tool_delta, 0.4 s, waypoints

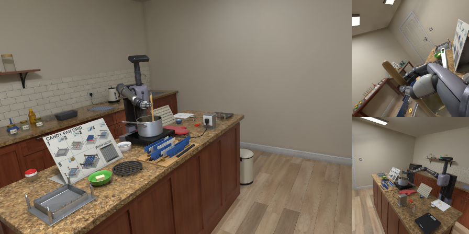R -217 362 1783, 91 5 -41, -41 4 -91, 10, tips 15 24 105, 23 46 105, 7 46 105, -9 37 46. Base. Camera 657, -2 26 97, 100 8 0

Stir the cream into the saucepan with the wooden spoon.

R496431463499500500490t503529488i495488495m497488493r500500500 B500500500
